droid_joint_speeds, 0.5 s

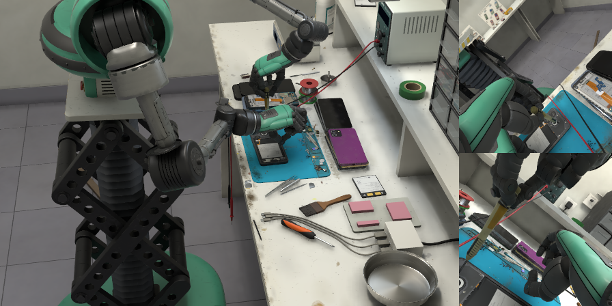R joints 18 20 -73 92 122 55 -87, 429 51 816, 61 12 -79, 77 16 62, 16, tips 17 25 106, 17 68 107, 6 44 74, -10 41 66, -21 39 60. L joints 64 30 -82 85 91 -112 -137, 365 141 893, -2 3 -100, 96 -27 -3, 5, tips 15 -37 124, 23 -55 125, 6 -58 124, -10 -43 56, -22 -42 51. Torso joints 344. Base. Camera 75 -1509 1888, 9 81 -58, 99 -12 -1

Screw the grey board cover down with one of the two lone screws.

[0.00, 0.00, 0.00, 0.00, 0.00, 0.00, 0.00, 0.84, 0.000, 0.000, 0.000, 0.000, 0.000, 0.000, 0.000, 0.000, 0.000, 0.000, 0.000, 0.000, 0.000, 0.000, 0.000, 0.11, -0.08, -0.21, 0.13, -0.24, -0.11, -0.52, 1.00, 0.000, 0.000, 0.000, 0.000, 0.000, 0.000, 0.000, 0.000, 0.000, 0.000, 0.000, 0.000, 0.000, 0.000, 0.000, 0.000, 0.000, 0.000, 0.000]
